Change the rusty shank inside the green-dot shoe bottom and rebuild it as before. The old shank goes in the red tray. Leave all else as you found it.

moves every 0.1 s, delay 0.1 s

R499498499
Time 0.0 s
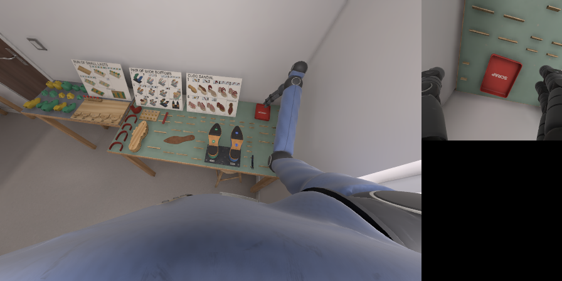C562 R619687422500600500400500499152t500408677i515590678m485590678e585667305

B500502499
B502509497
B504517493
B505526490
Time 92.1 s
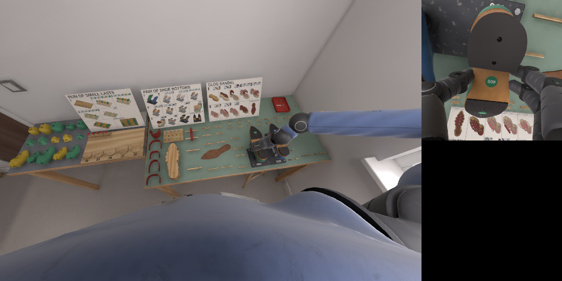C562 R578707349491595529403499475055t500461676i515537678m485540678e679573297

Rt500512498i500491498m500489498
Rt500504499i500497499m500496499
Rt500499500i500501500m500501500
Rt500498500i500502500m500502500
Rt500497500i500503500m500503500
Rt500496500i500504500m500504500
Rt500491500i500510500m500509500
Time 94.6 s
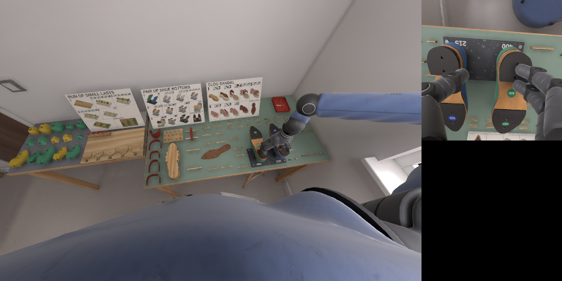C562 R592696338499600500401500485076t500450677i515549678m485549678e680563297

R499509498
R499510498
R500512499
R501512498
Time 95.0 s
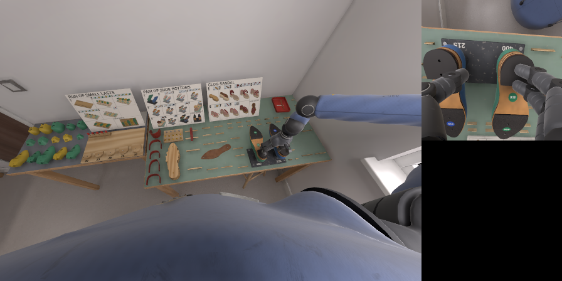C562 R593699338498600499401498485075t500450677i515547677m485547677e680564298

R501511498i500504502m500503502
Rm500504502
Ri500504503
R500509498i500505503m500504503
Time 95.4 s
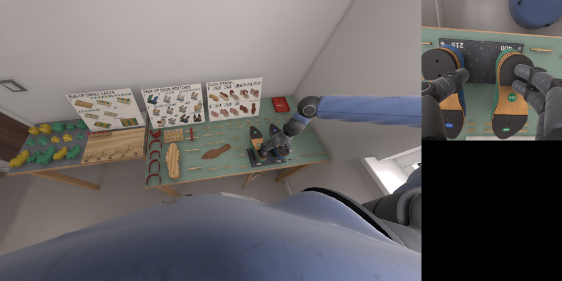C562 R593699339496600499401496485075t500450677i515547677m485547677e681564296

R500503498m500505503
R499497498i500505503
R493494497i500505502
R486492497501498497500e490496517
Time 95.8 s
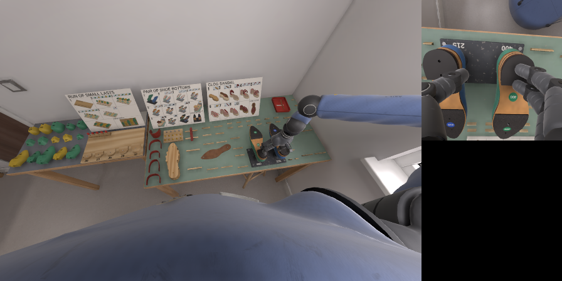C562 R593698338497600499401497485077t500450677i515549679m485549679e681564296

R476493497500497498500i500500499m500499499e490499521
R472497496500497499500i500497498m500498498e487505522
R476505496500497500500m500498499e489508517
R485511497
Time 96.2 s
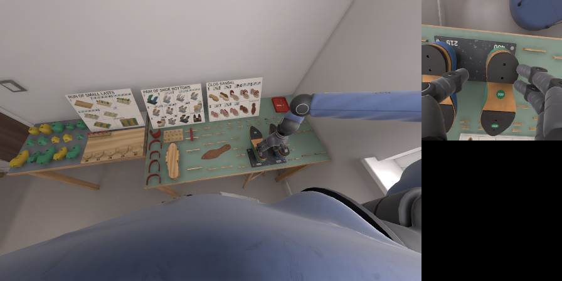C562 R585697337499600499402499482078t500450677i515551679m485550679e676565305

R493514498
R498514499
R499508499
hold
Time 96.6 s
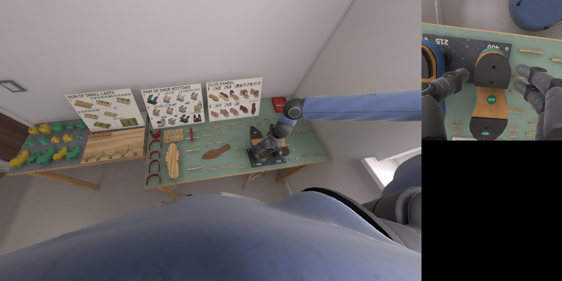C562 R581702336499600499402499481077t500450677i515549678m485549678e673568308

hold
R498499499t500504500i500496500m500496500
Rt500512500i500488500m500488500
Rt500512500i500488500m500488500
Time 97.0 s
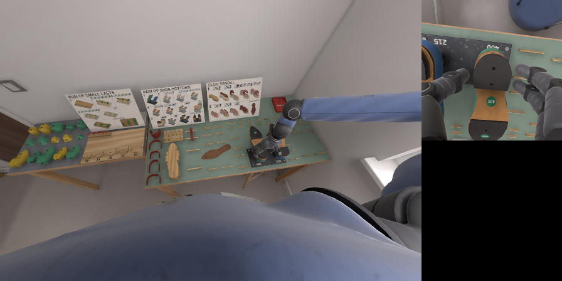C562 R581703336499600499402499481073t500452677i515547678m485547678e673569308

Rt500502500i500499500m500499500
Rt500503499i500498499m500498499
Rt500506499i500495499m500496499
Rt500511498i500491499m500491499
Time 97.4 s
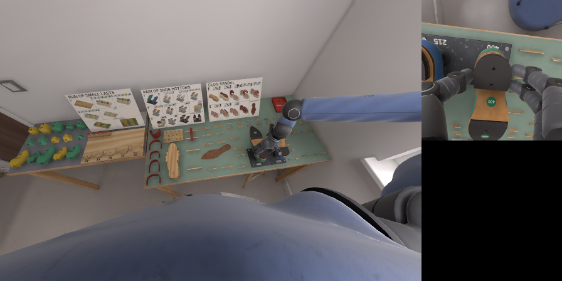C562 R581703336499600499402499481059t500459676i515540678m485540678e673569308

hold
Rt500510498i500492499m500492499
Ri500492499
hold
R499498499
R499496499
R499495499
R499495499
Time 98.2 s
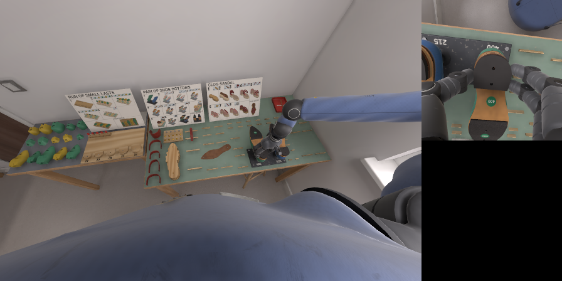C562 R581703336499600499402499481056t500460676i515539678m485538678e673569308

hold
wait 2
R499498499
R499500499t500508499i500494499m500494499
Rt500503500i500498500m500498500
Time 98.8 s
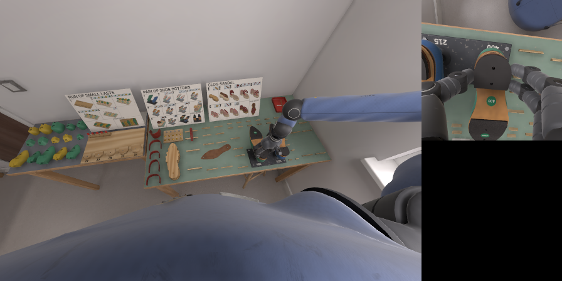C562 R581703336499600499402499481056t500461676i515539678m485539678e673569308

Rt500499500i500501500m500501500
Rt500498500i500502500m500502500
Rt500497500i500503500m500503500
Rt500496500i500504500m500504500
Rt500491500i500508500m500508500
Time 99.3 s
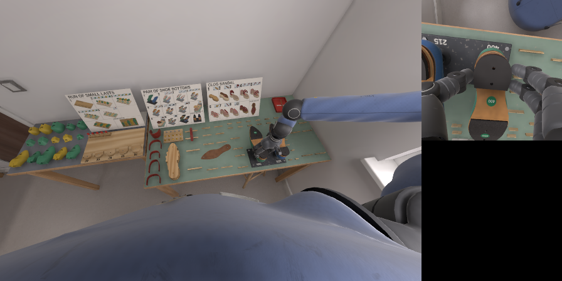C562 R581703336499600499402499481061t500458677i515542678m485541678e673569308

hold
Rt500495500
hold
R499497499
R499491499
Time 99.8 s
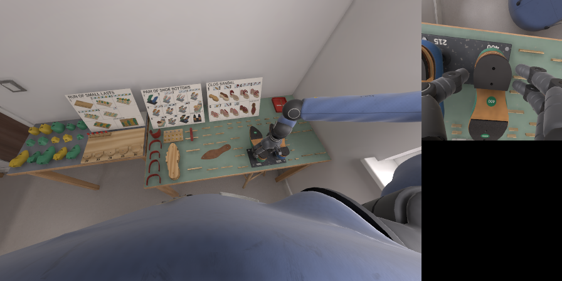C562 R581703336499600499402499481076t500450677i515549678m485548678e673569308

R499483499
R498476499
R498471499t500496500i500504500m500505500e504485496
R498468499t500493500i500507500m500507500e504483496
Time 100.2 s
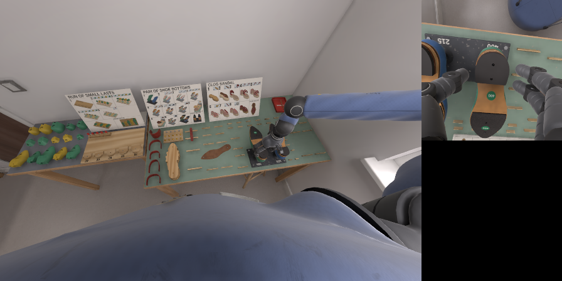C562 R581697336499600499402498481076t500450677i515549678m485548678e674566307

R496467500500501499500e503485498
R494466499500503499500e501485500
R493465500500503499500t500499500
R494471500500503499500
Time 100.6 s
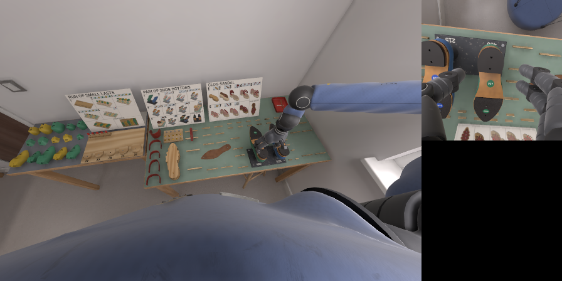C562 R580684337499600500402499483089t500443677i515555678m485555678e675559307

R495480499
R497489499
hold
hold
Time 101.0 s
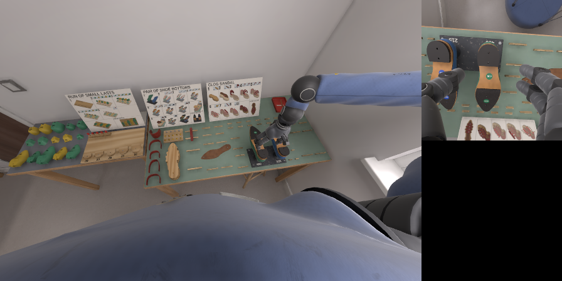C562 R578675337500600500401500485089t500443677i515555678m485555678e675555308

hold
hold
hold
hold
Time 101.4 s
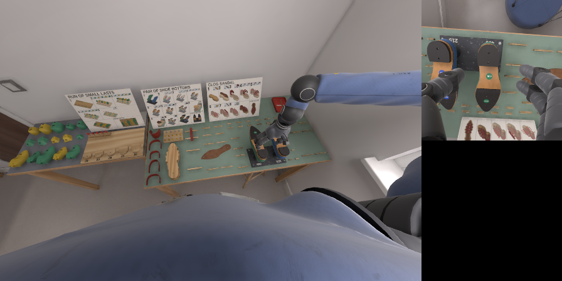C562 R578675337500600500401500485089t500443677i515555678m485555678e675555308

hold
hold
hold
hold
